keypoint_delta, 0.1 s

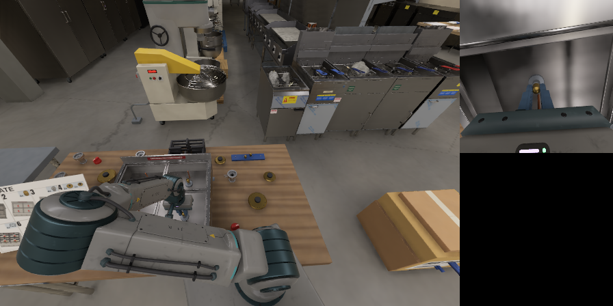R -211 750 342, 0 100 0, -100 0 -1, 15. Base. Head -21 46. Camera 854, 0 72 69, 100 0 0

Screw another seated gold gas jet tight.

R498501500511501498485500498 B500500501
